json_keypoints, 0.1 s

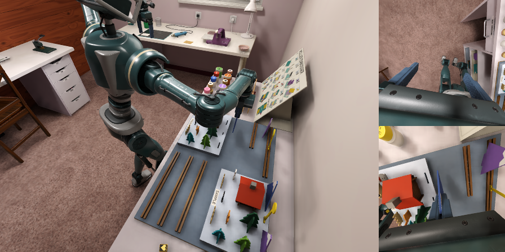R 345 -483 996, 0 0 -100, 42 -91 0, 3. L 338 244 1201, 0 0 -100, 0 -100 0, 110. Base. Camera -296 -812 1601, 49 51 -71, 73 -69 0
{"right": {"points": [345.7, -482.3, 1115.8, 340.4, -472.5, 995.8, 350.0, -493.3, 995.8]}, "left": {"points": [338.1, 243.6, 1320.8, 338.2, 178.6, 1200.8, 338.1, 308.6, 1200.9]}, "base": [0.0, 0.0, 0.000]}

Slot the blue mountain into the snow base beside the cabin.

{"right": {"points": [357.1, -438.2, 1114.8, 351.9, -428.5, 994.9, 360.7, -447.0, 994.8]}}
